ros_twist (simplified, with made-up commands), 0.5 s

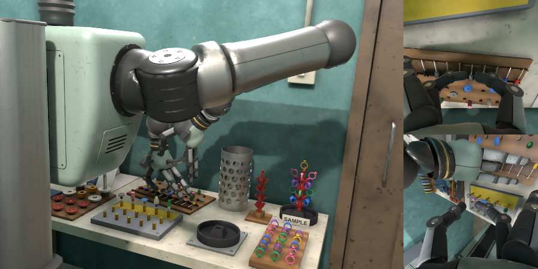R 451 -37 181, 0 65 -76, 9 -76 -64, 16, tips 0 -18 145, 23 103 129, 0 15 147, -23 103 129. L 524 22 31, -1 -5 -100, 18 98 -5, 12, tips 0 16 129, 23 -103 129, 0 -14 130, -23 -103 129. Base. Camera -531 -540 500, 91 36 -22, 38 -92 5

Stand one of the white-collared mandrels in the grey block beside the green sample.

right_twist: {linear: {x: 0.000, y: 0.000, z: 0.000}, angular: {x: 0.00, y: 0.00, z: 0.00}}
right_gripper: {position: 0.016}
right_thumb: {thumb_x: 0.000, thumb_y: 0.000, thumb_z: 0.000}
right_index: {index_x: 0.000, index_y: 0.000, index_z: 0.000}
right_middle: {middle_x: 0.000, middle_y: 0.000, middle_z: 0.000}
right_ring: {ring_x: 0.000, ring_y: 0.000, ring_z: 0.000}
left_twist: {linear: {x: 0.000, y: 0.000, z: -0.034}, angular: {x: 0.00, y: 0.00, z: 0.02}}
left_gripper: {position: 0.012}
left_thumb: {thumb_x: 0.000, thumb_y: 0.000, thumb_z: 0.000}
left_index: {index_x: 0.000, index_y: 0.000, index_z: 0.000}
left_middle: {middle_x: 0.000, middle_y: 0.000, middle_z: 0.000}
left_ring: {ring_x: 0.000, ring_y: 0.000, ring_z: 0.000}
cmd_vel: {linear: {x: 0.000, y: 0.000}, angular: {z: 0.000}}
